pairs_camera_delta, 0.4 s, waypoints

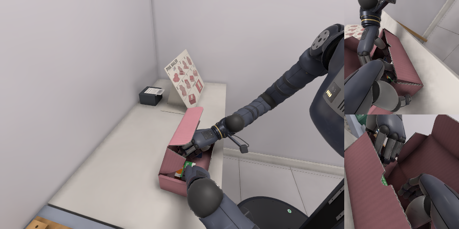R 61 163 651, -55 68 48, -74 -14 -66, 42, tips 15 18 125, 21 75 125, 4 75 125, -12 75 122, -27 78 109. L 66 248 539, -26 69 67, -36 58 -73, 33, tips 16 -28 125, 21 -77 125, 4 -75 126, -13 -68 122, -27 -64 109. Base. Camera 543, -4 -83 -56

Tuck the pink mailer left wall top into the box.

R: position x=+0 y=+0 z=+0 grip=+1 thumb thumb_x=+0 thumb_y=+0 thumb_z=-1 index index_x=+0 index_y=+0 index_z=+0 middle middle_x=+0 middle_y=+0 middle_z=+0 ring ring_x=+0 ring_y=+0 ring_z=+0 little little_x=+0 little_y=+0 little_z=+0 | L: position x=-3 y=+4 z=-3 rotation rx=+0.0 ry=+0.0 rz=-0.1 grip=-33 thumb thumb_x=+2 thumb_y=-30 thumb_z=-13 index index_x=-1 index_y=+18 index_z=-4 middle middle_x=+0 middle_y=+10 middle_z=-3 ring ring_x=+0 ring_y=+1 ring_z=-1 little little_x=+0 little_y=-7 little_z=+0 | base forward=+0 left=+0 turn_left=+0.0
